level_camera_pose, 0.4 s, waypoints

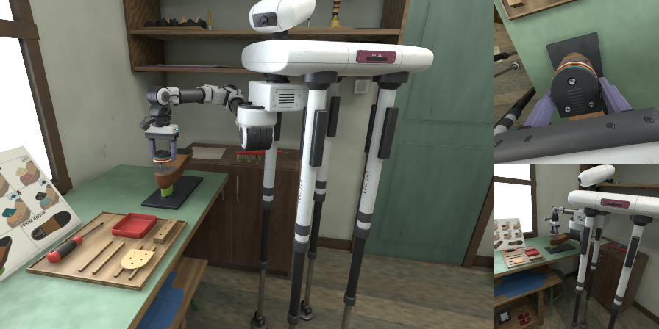R -309 337 986, -1 100 -2, -98 0 18, 68. Base. Camera 521, 1 35 94, 100 -2 0
R423584496499600498402500518068 B500500500

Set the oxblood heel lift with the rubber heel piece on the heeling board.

R416587462500600499402500518063
